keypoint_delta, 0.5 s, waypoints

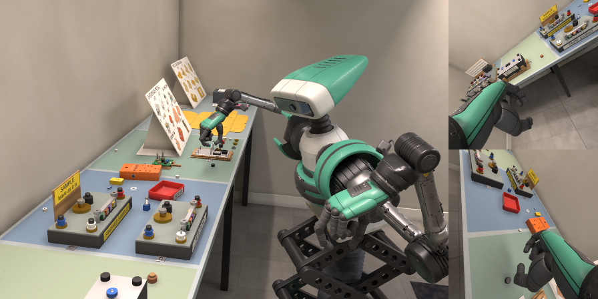R -25 563 1669, 0 100 0, -81 0 -59, 13, tips 18 27 108, 18 67 108, 6 43 74, -10 40 66, -22 39 59. L 246 438 753, -1 100 0, 100 1 1, 32, tips 15 -23 124, 24 -70 126, 6 -70 125, -10 -41 66, -21 -39 60. Base. Camera 663, 2 33 95, 100 -5 0

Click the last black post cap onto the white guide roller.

R508561540505499503497499498t499499499i500501500m500500500r500500500l500500500 L500500500495500500504500500t500500500i500500500m500500500r500500500l501500499 B500500500
